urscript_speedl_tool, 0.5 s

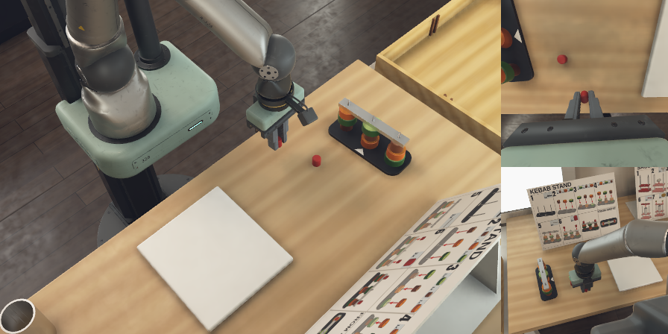R -6 904 704, 1 100 0, -71 0 -71, 15. Camera 1781, -5 81 58, 100 7 0

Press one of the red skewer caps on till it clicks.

speedl(in_tool([0.064, -0.161, -0.121, 0.00, 0.00, 0.00]), a=5)
rq_move(254)
